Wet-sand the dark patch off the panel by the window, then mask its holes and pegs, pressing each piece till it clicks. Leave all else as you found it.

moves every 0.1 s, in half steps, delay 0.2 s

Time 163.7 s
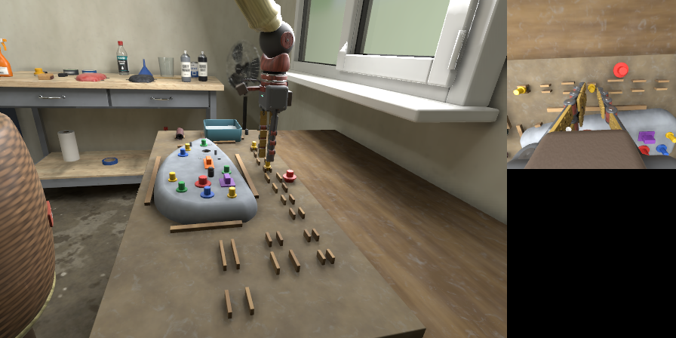C523 R511564430499600500524501403023e447424385

R500508498
R500500498
hold
hold
hold
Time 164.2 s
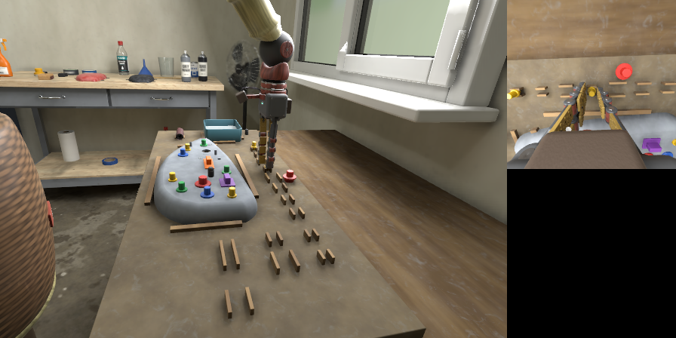C523 R511568430499600500524500403020e448426386

hold
hold
hold
R500484498
R497468497
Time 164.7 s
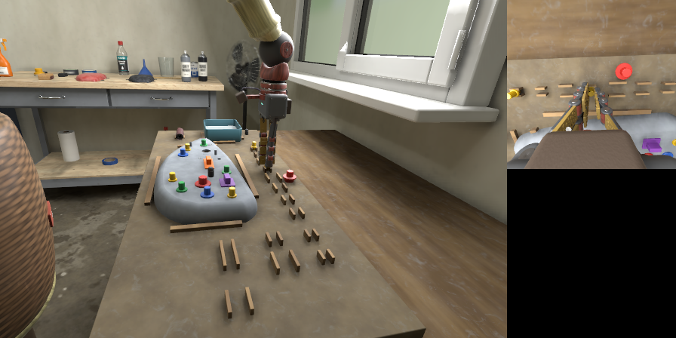C523 R511568430499600500524500403010e448426386

R485452495
R465446492
R429454487
R399466482
R380484478
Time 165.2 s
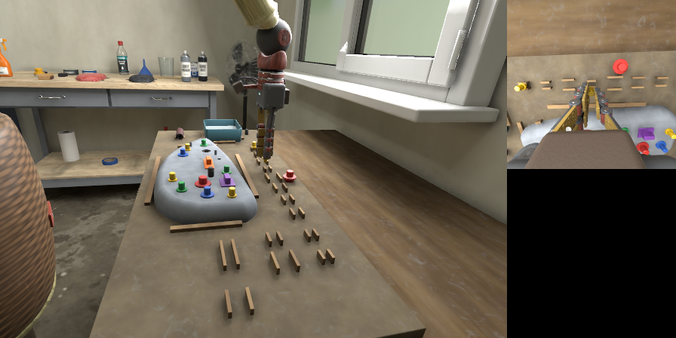C523 R507559429499600501524501403010e441417383

R382494478
R405504481
R435506486
R468504493
hold
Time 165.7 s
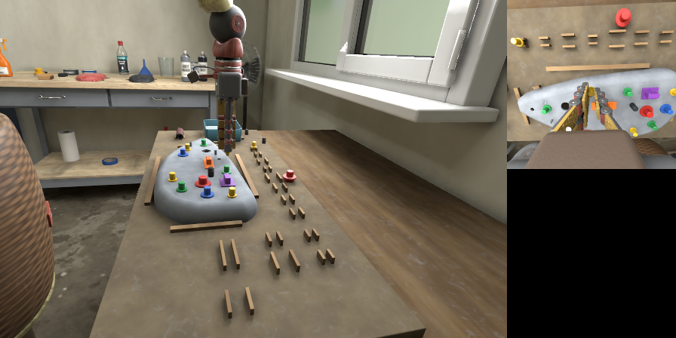C523 R481557424500600500524500403010e428406381

hold
hold
hold
hold
hold
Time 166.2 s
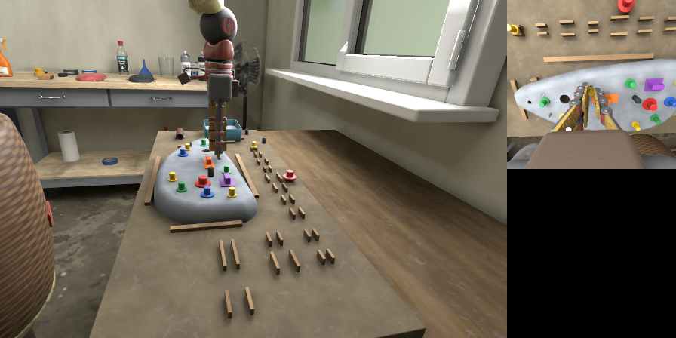C523 R478557424499600500524500403010e428406381

hold
R502500498
R502502500
R502506500
R502508498
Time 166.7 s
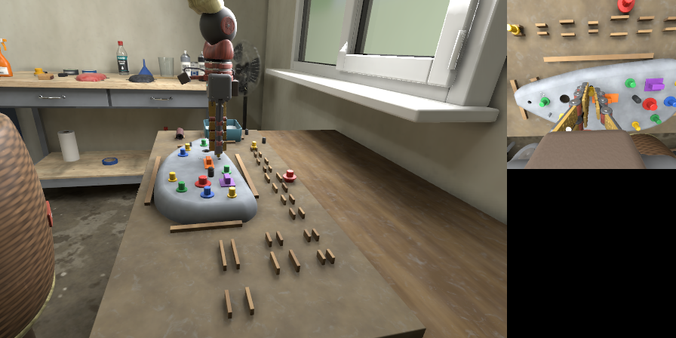C523 R478558424499600500524500403010e428407381

R499510496
R499512496
R497520497
R495528495
R494534493
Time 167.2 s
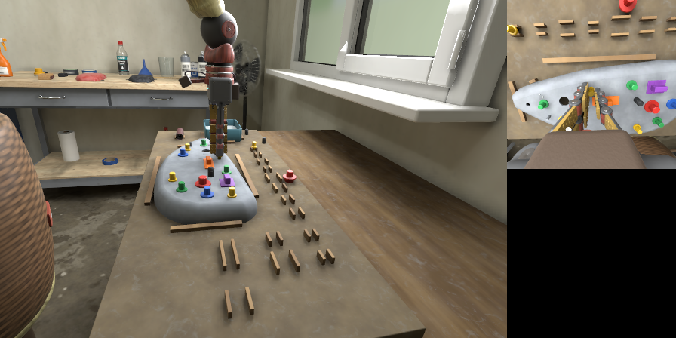C523 R479559424499600500524500403010e429408382

R492538492
R490546490
R488542491
R487544489
hold
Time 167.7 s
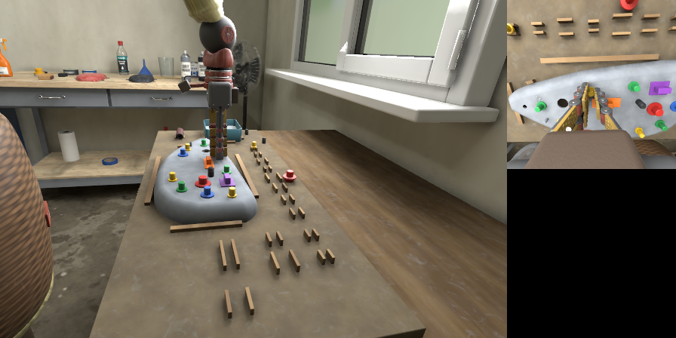C523 R479562424500600501524501403010e430410383

hold
R492522494
R497506497499500504513
R497498497
R497496497
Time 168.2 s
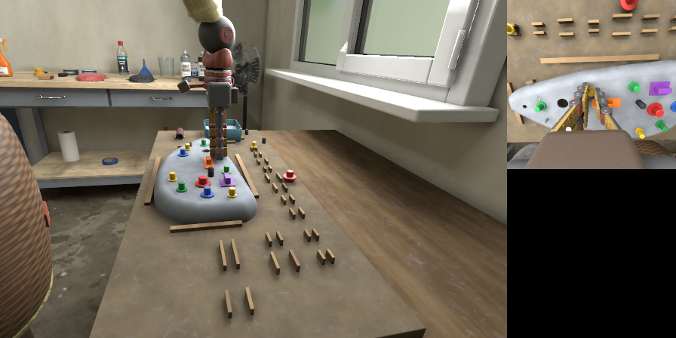C523 R479562424500600501524500403009e430409383

hold
R497496497
hold
hold
R499480496
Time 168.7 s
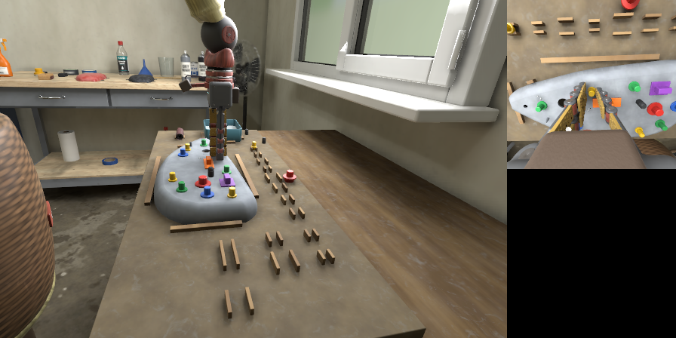C523 R478562424499600500524501403023e430409382

R503464497500500500505
R527460494
R553474488
R588488482
R612494478
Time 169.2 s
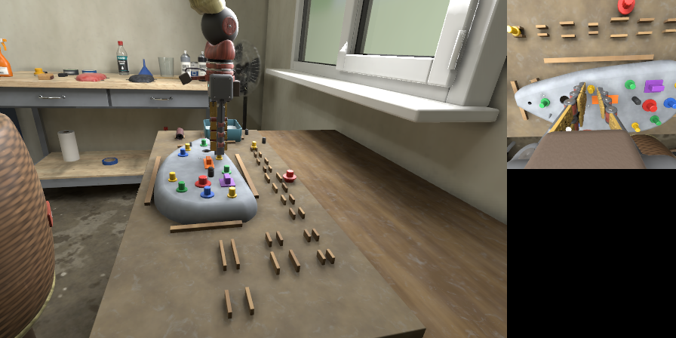C523 R481556423499600500524501403023e430407380

R625498473
R627500473
R619508475
R608516477
R578526482
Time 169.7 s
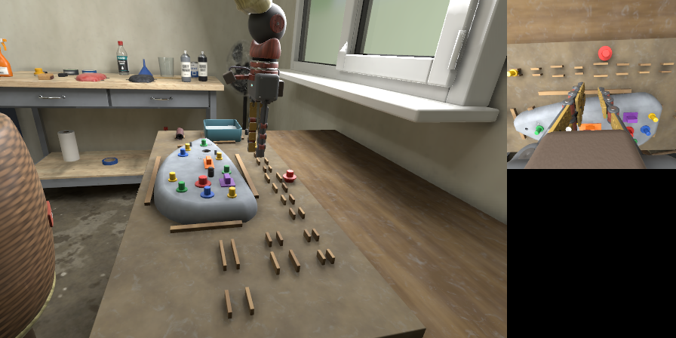C523 R511556418498600500524501403028e446417377

R547528489
R516520496
hold
hold
R498496498
